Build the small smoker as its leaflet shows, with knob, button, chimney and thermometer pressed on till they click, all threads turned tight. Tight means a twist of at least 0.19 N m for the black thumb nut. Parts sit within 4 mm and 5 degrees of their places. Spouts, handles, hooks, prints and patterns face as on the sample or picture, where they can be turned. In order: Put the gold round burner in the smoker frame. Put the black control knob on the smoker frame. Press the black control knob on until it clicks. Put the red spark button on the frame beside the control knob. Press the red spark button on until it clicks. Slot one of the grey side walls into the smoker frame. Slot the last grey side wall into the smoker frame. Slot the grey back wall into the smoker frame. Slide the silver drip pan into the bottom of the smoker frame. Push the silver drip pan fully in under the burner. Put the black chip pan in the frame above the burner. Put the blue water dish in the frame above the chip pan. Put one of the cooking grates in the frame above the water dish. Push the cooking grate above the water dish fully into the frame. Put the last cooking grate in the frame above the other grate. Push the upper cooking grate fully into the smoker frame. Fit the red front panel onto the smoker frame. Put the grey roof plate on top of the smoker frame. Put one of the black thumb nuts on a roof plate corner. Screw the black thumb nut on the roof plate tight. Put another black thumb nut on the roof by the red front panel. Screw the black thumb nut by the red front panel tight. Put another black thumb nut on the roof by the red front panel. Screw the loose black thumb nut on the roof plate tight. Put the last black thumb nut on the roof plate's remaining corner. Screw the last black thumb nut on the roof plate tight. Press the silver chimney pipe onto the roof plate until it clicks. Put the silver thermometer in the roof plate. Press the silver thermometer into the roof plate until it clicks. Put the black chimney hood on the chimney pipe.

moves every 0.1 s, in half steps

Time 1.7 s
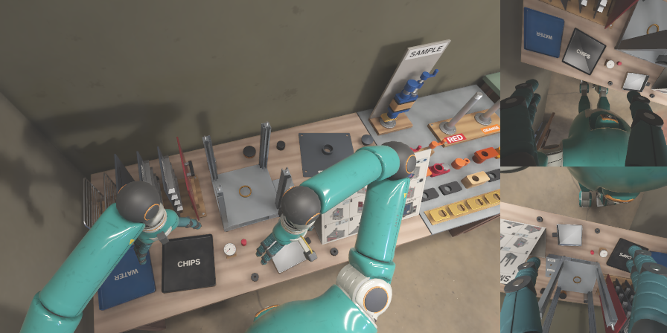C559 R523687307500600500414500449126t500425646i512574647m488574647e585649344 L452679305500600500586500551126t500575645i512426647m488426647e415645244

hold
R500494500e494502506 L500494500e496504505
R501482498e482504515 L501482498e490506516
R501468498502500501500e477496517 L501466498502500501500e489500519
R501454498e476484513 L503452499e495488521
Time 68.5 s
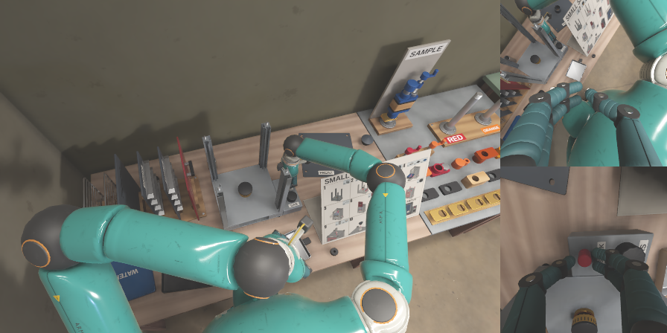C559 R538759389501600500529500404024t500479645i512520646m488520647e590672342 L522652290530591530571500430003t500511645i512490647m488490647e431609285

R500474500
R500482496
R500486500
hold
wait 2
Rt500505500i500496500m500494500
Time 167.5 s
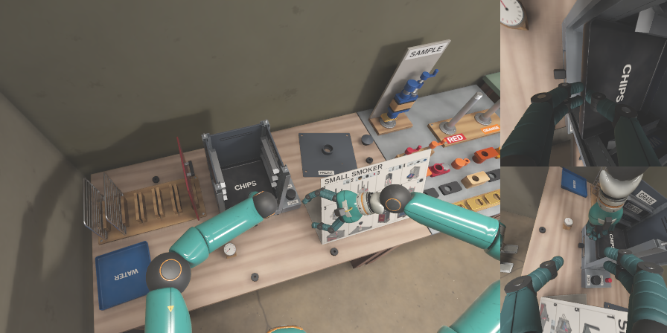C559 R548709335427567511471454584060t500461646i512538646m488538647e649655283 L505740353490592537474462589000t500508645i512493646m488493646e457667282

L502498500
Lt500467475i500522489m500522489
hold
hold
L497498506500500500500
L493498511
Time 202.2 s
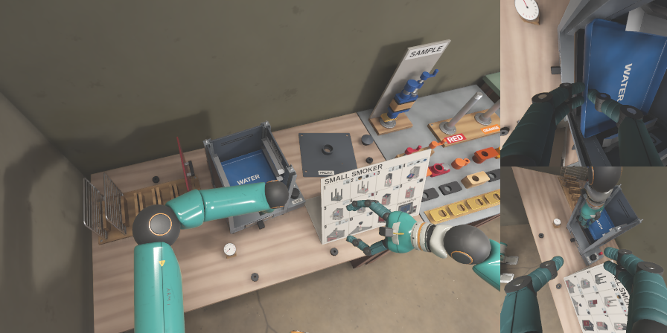C559 R566679316438567541509454588060t500461646i512538646m488538647e655649239 L510725352488593534467464587002t500514645i512494646m488494646e453648302

L510454475t500502499i500497500m500497500
R500500500 L512460457500498500500t500503500i500493500m500492500
L501474438499494496500t500502501i500492501m500492501
L479490425497486492500i500493501m500493501
L451502422498480488500t500501501e434482477
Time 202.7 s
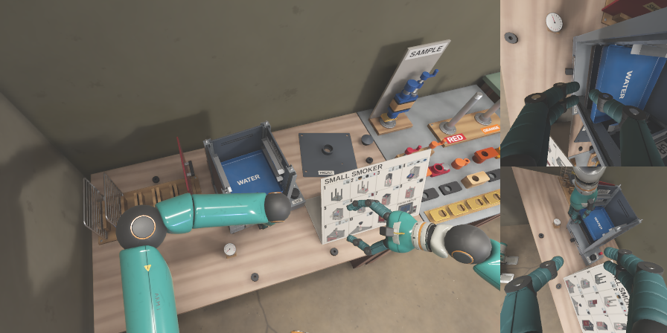C559 R567679316438567541509454588060t500461646i512538646m488538647e655649239 L508718337489594533459466585014t500517645i512486646m488485647e448641299

L429510426496478484500e414488467
L412516438496476482500e398498458
L403518450496476482500i500499500m500499500
L397522462493478481500
L395520474493478481500
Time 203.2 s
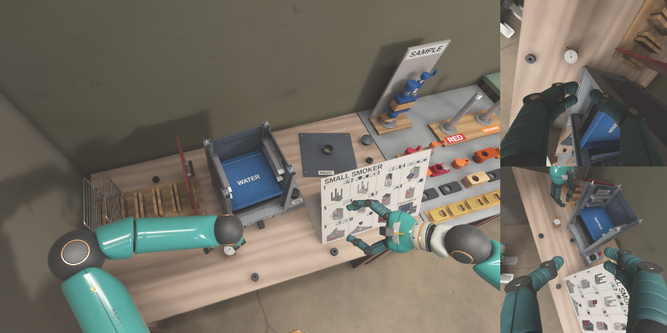C559 R566679316438567541509454588060t500461646i512538646m488538647e655649239 L484723323499596528438477575016t500517646i512484646m488484647e421641286

L391522481493480479500
L392522490492480477500
L394518500492482477500
L398514507493484479500
L421510511493488486500
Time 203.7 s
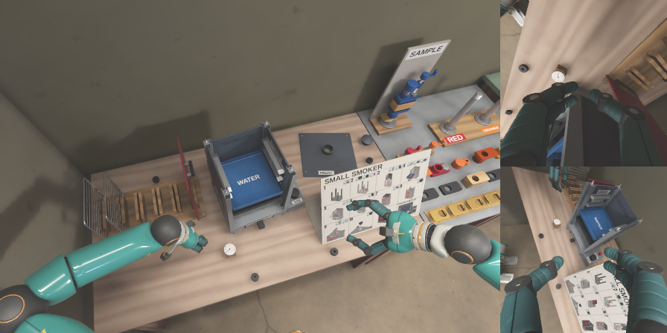C559 R566679316438567541509454588060t500461646i512538646m488538647e655649239 L456728322513597522423496564016t500517646i512484646m488484647e398646263

L447506513495494491500
L473502508498498494500
L491500503
L498500501
hold
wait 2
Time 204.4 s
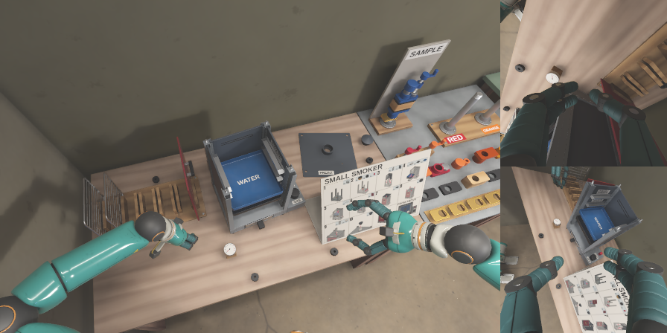C559 R566679316438567541509454588060t500461646i512538646m488538647e655649239 L451728323517596521422500563016t500517646i512484646m488484647e395646258

hold
B501499502
B504495509
B508490518
B512485528
B516480537
